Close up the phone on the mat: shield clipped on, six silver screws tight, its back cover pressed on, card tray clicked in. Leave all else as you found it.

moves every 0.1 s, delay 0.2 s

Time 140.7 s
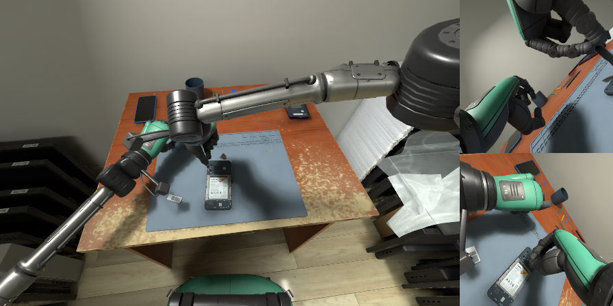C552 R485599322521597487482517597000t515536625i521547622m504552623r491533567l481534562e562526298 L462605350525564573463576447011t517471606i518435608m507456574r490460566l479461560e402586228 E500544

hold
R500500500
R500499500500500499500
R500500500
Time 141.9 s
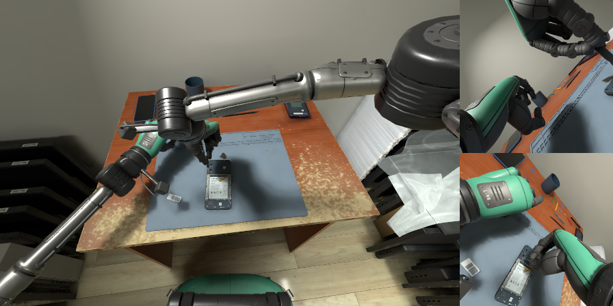C553 R486598322518597482503517598000t515536625i521547622m504552623r491533567l481534562e559526298 L462605350525564573463576447011t517471606i518435608m507456574r490460566l479461560e402586228 E500544

R500500501500515500500
R501500501500514500500
R501500500500514500500
R501500500500514500500
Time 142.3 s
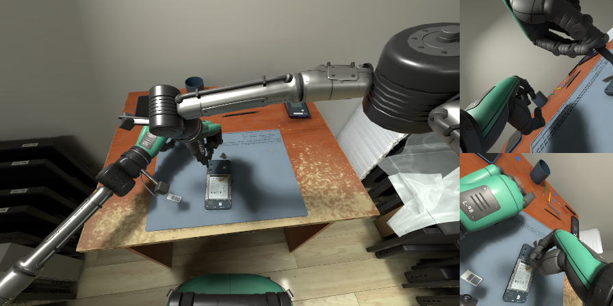C553 R485598322514597479523517596000t515536625i521547622m504552623r491533567l481534562e556528298 L462605350525564573463576447011t517471606i518435608m507456574r490460566l479461560e402586228 E500544

R501500501500514500500e492500499
R500500501500514500500
R501500500500514500500
R501500499500513500500
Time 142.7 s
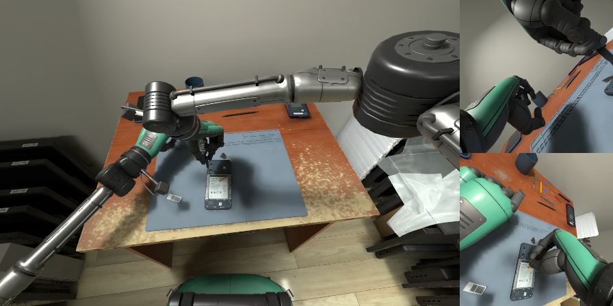C553 R486598322509597477542517589000t515536625i521547622m504552623r491533567l481534562e553528298 L462605350525564573463576447011t517471606i518435608m507456574r490460566l479461560e402585228 E500544

R501500500500510500500
R500500500500506500500
hold
R500499500
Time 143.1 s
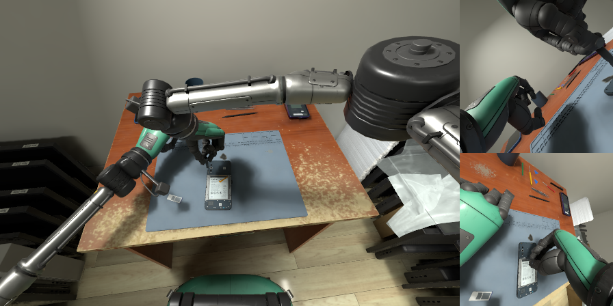C552 R486599323505597476556517581000t515536625i521547622m504552623r491533567l481534562e551531298 L462606350525564573463576447011t517471606i518435608m507456574r490460566l479461560e402586228 E500544

hold
hold
hold
R500499500500501500500
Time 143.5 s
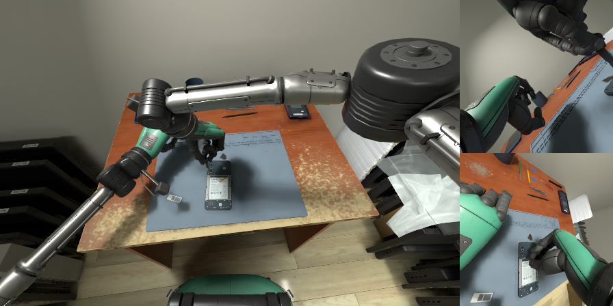C552 R486599323505597476556517581000t515536625i521547622m504552623r491533567l481534562e551531298 L462606350525564573463576447011t517471606i518435608m507456574r490460566l479461560e402586228 E500544

R501498500500499500500
R500497499500490500500
R499497499500479500500
R498498498500465500500e516489501
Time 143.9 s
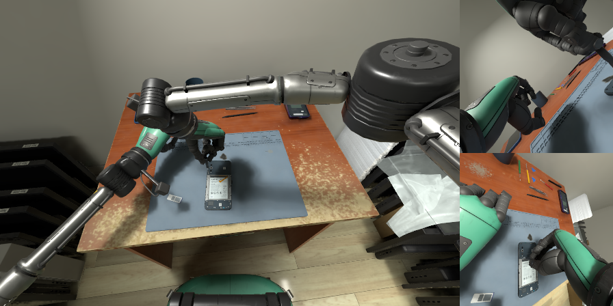C552 R486598323506597476553517583000t515536625i521547622m504552623r491533567l481534562e552530298 L462606350525564573463576447011t517471606i518435608m507456574r490460566l479461560e402586228 E500544

R498499498500455500500
R499499498501449500500
R499499497501448500500e531491498
R499500496500448500500
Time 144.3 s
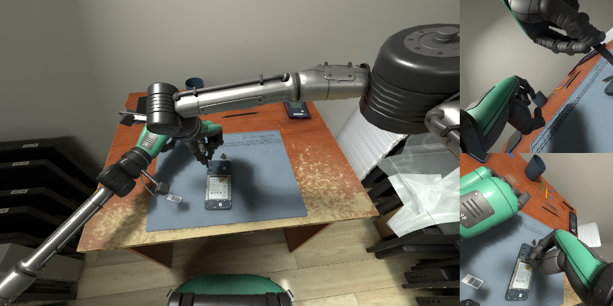C552 R486598322517597481509517598000t515536625i521547622m504552623r491533567l481534562e560526298 L462605350525564573463576447011t517471606i518435608m507456574r490460566l479461560e402586228 E500544

R499500496500448500500e530493496
R501500497500448500500e530495495
R502500497500448500500
R502499498500449501500
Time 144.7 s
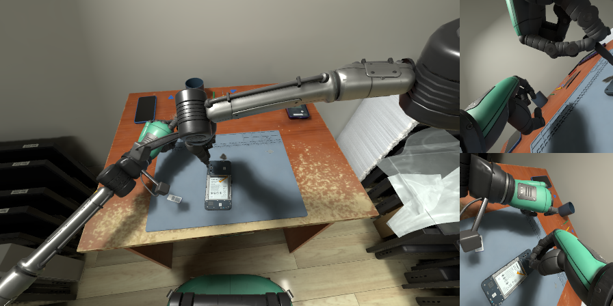C552 R485598321526597500434518573000t515536625i521547622m504552623r491533567l481534562e571524297 L462606350525564573463576446011t517471606i518435608m507456574r490460566l479461560e402586228 E500544

R502500497500449501500e518500495
R502499498500449500500
R502499499500450500500
R503500500499450500500
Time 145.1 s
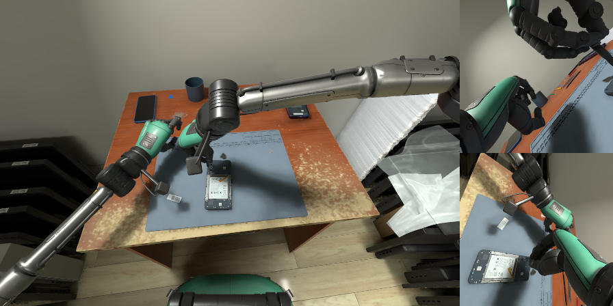C552 R486597320521597515404518521000t515536625i521547622m504552623r491533567l481534562e579523295 L462605350525564573463576447011t517471606i518435608m507456574r490460566l479461560e402586228 E500544

R503500500499449500500
R503500500500447500500
R503500500500447500500e482515504
R503500500500447500500
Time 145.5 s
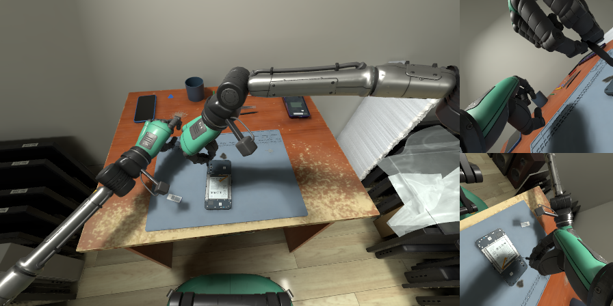C553 R487597321507597524413518454000t515536625i521547622m504552623r491533567l481534562e579531295 L462605350525564573463576447011t517471606i518435608m507456574r490460566l479461560e402586228 E500544

R502500501500449500500
R501500501500457500500e473504505
R501500502500468500500
R501500501
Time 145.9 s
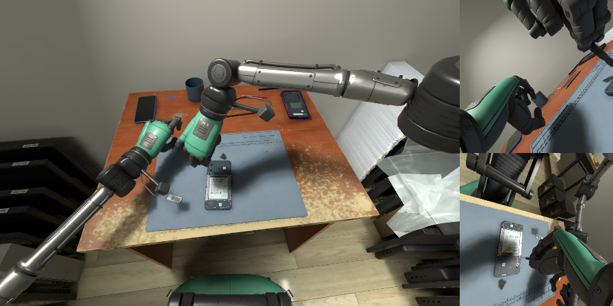C552 R487598321489597523464517408000t515536625i521547622m504552623r491533567l481534562e569535297 L462605350525564573463576447011t517471606i518435608m507456574r490460566l479461560e402586228 E500544

R500501500500499500500
R500500499501509499500
R500500500500512499500
R500500500500511500500
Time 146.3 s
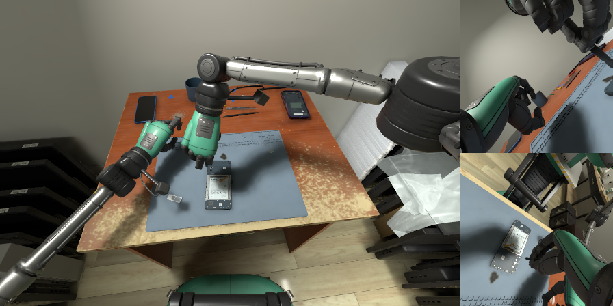C552 R487598321486597521478517404000t515536625i521547622m504552623r491533567l481534562e567535297 L462605350525564573463576447011t517471606i518435608m507456574r490460566l479461560e402586228 E500544

R500501500500509500500
R500500499500505500500
R500500499500502500500
hold
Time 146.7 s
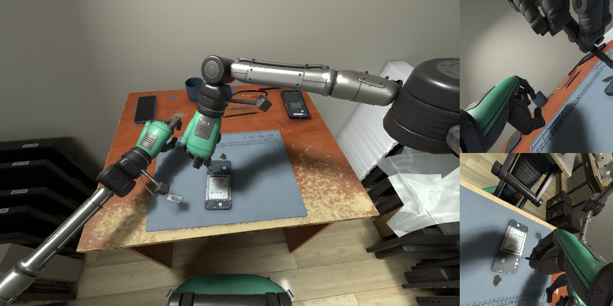C552 R487598321489597522467517407000t515536625i521547622m504552623r491533567l481534562e569535297 L462605350525564573463576447011t517471606i518435608m507456574r490460566l479461560e402586228 E500544

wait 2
R500501500
hold
R500501500
hold
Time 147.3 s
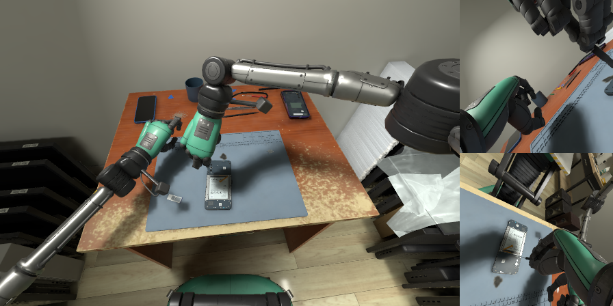C552 R487598321489597522466517407000t515536625i521547622m504552623r491533567l481534562e569535297 L462605350525564573463576447011t517471606i518435608m507456574r490460566l479461560e402586228 E500544

hold
R500501500
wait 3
R500500499500503500500
R500500499500507500500e505497500
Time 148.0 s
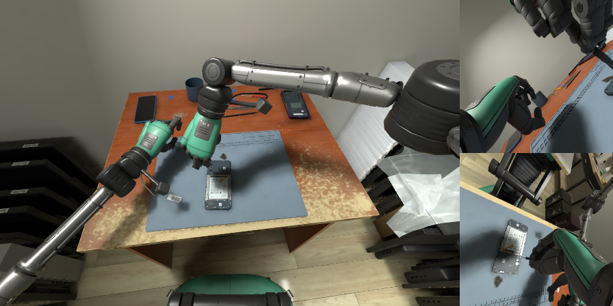C552 R487599321489597522466517407000t515536625i521547622m504551623r491533567l481534562e569536297 L462605350525564573463576447011t517471606i518435608m507456574r490460566l479461560e402586228 E500544

R500500499500511500500
R499500499500514500500
R499501499500515500500
R499501500500515500500
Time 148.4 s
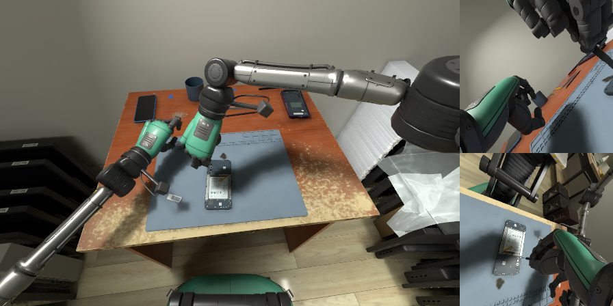C553 R487598321492597524454518413000t515536625i521547622m504551623r491533567l481534562e572534297 L462605350525564573463576447011t517471606i518435608m507456574r490460566l479461560e402586228 E500544

R499500500500515500500
R499500499500515500500e508495498
R500500500500513500500
R500500500500509501500
